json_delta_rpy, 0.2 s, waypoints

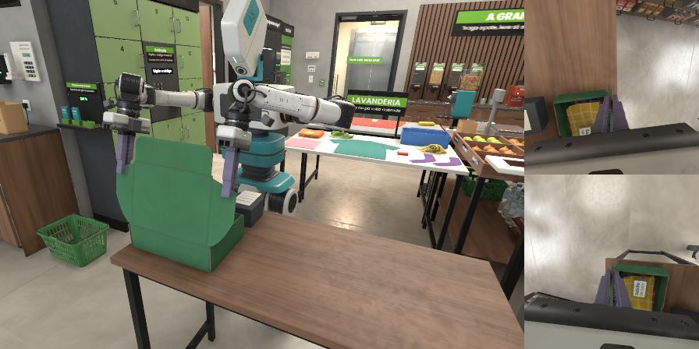R 625 -110 245, 30 3 -95, -95 2 -30, 7. L 585 258 244, 31 4 -95, 93 22 31, 7. Base. Camera 1123 663 558, -81 -46 -36, -50 87 2

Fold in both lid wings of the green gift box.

{"right": {"position": {"x": -3.9, "y": 0.5, "z": -1.0}, "rotation": {"roll": 2.1, "pitch": 0.8, "yaw": -6.5}, "grip": 0.07}, "left": {"position": {"x": -4.1, "y": -1.4, "z": -1.0}, "rotation": {"roll": -2.4, "pitch": 0.5, "yaw": 7.0}, "grip": 0.06}, "base": {"forward": 0.2, "left": 0.0, "turn_left": 0.0}}
